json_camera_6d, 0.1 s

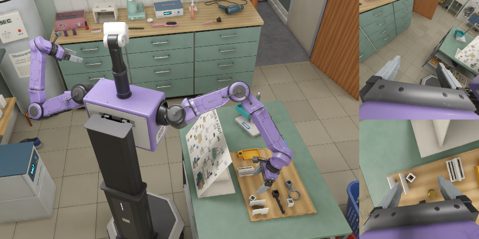R 373 298 1532, -34 67 66, -2 -71 71, 93. L -572 -348 1793, 70 15 70, 55 50 -67, 94. Base. Camera 1419, -3 -71 -70
{"right": {"position": [0.373, 0.298, 1.532], "rotation": [-0.938, -0.230, -0.258, -0.022, -0.706, 0.708], "gripper": 0.093}, "left": {"position": [-0.572, -0.348, 1.793], "rotation": [0.446, -0.854, -0.268, 0.554, 0.498, -0.667], "gripper": 0.094}, "base": [0.000, 0.000, 0.000]}

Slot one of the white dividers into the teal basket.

{"right": {"position": [0.379, 0.340, 1.501], "rotation": [-0.917, -0.202, -0.345, -0.113, -0.697, 0.708], "gripper": 0.093}, "left": {"position": [-0.572, -0.349, 1.793], "rotation": [0.446, -0.854, -0.268, 0.555, 0.498, -0.667], "gripper": 0.094}, "base": [0.000, 0.000, 0.000]}
